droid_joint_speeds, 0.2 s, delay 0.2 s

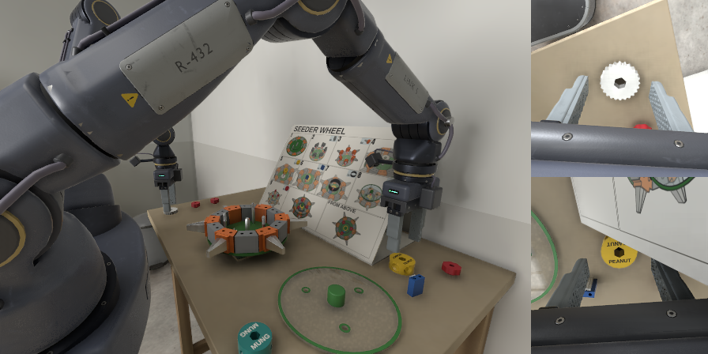R joints -4 56 -12 61 -12 64 90, 620 -235 63, 0 0 -100, 100 5 0, 65. L joints 17 15 -12 136 -38 24 -16, 270 323 29, -1 0 -100, 38 93 0, 64. Torso joints 491. Base. Camera 175 -487 300, 47 85 -24, 87 -49 -2

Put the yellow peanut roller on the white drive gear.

[0.00, 0.00, 0.00, 0.00, 0.00, 0.00, 0.00, 0.41, -0.01, 0.05, -0.03, 0.00, -0.04, -0.06, 0.04, 0.42, 0.000, 0.000, 0.000, 0.00]
